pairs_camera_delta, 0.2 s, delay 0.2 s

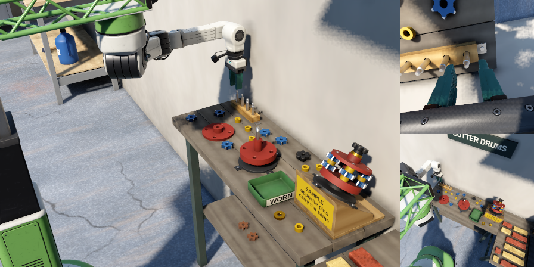R 151 -207 2021, 6 85 52, -44 -44 78, 36. Base. Camera 990, -7 -85 -52

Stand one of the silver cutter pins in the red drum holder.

position x=+4 y=+21 z=+13 rotation rx=+0.1 ry=+0.0 rz=-0.1 | base forward=+0 left=+0 turn_left=+0.0
